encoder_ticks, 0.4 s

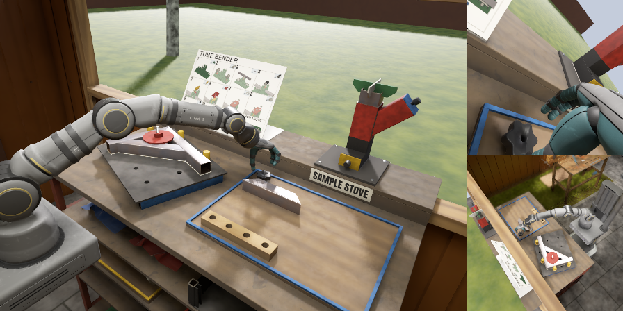R joints 18 55 -14 51 12 32 0, 666 -276 74, 9 -5 -99, 86 -49 10, 58, tips 13 4 105, 17 74 105, 3 75 105. Torso joints 458. Base. Camera -133 -716 604, 72 50 -48, 59 -81 4
2253,2679,1884,2629,2190,2409,2047,58,13,4,105,17,74,105,3,75,105,458,0,0,2048

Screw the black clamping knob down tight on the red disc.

2248,2686,1878,2628,2189,2404,2057,58,13,4,105,17,74,105,4,75,105,458,0,0,2048
